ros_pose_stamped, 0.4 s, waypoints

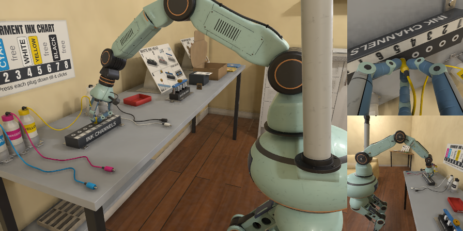R 667 53 61, 31 25 -92, 66 64 39, 10, tips 0 -16 144, 10 5 145, -10 5 145. Base. Camera -29 779 431, 40 -84 -36, -91 -42 -2
pose: {position: {x: 0.6674, y: 0.0530, z: 0.0612}, orientation: {x: 0.384, y: 0.901, z: 0.176, w: 0.095}}
gripper: {position: 0.0095}
thumb: {thumb_x: 0.0000, thumb_y: -0.0156, thumb_z: 0.1445}
index: {index_x: 0.0103, index_y: 0.0050, index_z: 0.1449}
middle: {middle_x: -0.0102, middle_y: 0.0048, middle_z: 0.1451}
base: {forward: 0.0000, left: 0.0000, turn_left: 0.000}

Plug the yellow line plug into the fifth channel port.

pose: {position: {x: 0.6576, y: 0.0512, z: 0.1095}, orientation: {x: 0.388, y: 0.900, z: 0.174, w: 0.093}}
gripper: {position: 0.0265}
thumb: {thumb_x: 0.0000, thumb_y: -0.0208, thumb_z: 0.1465}
index: {index_x: 0.0188, index_y: 0.0111, index_z: 0.1464}
middle: {middle_x: -0.0180, middle_y: 0.0110, middle_z: 0.1465}
